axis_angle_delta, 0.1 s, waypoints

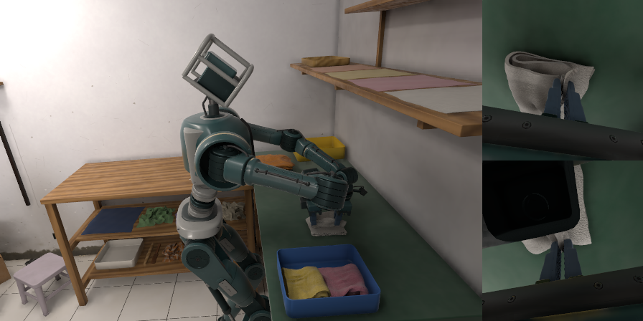R 377 -63 46, 9 13 -99, -8 -99 -14, 7. L 468 -74 40, -8 15 -99, -10 -99 -14, 7. Base. Camera 54 -1073 723, 5 93 -36, 99 -8 -7

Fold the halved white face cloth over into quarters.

right position: -0.1 -0.4 -0.5; rotation: -0.82 0.52 0.25 0.4; gripper: 0.4
left position: 0.0 -0.2 -0.1; rotation: 0.37 -0.93 0.08 0.3; gripper: 0.6
base: 0.0 0.0 0.0
